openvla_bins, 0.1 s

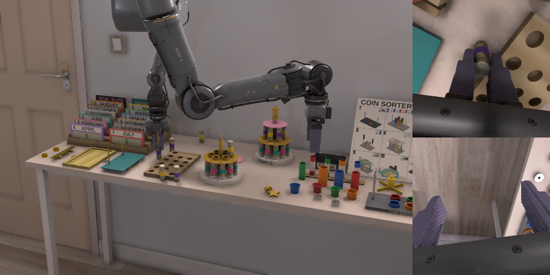R 318 15 1608, 1 95 32, 9 -32 94, 94. L -200 39 2263, 1 95 32, 100 0 -2, 19. Base. Camera 824, -1 -95 -32

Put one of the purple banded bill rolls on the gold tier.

128 128 128 128 128 128 255 128 119 125 128 128 128 47 128 128 128
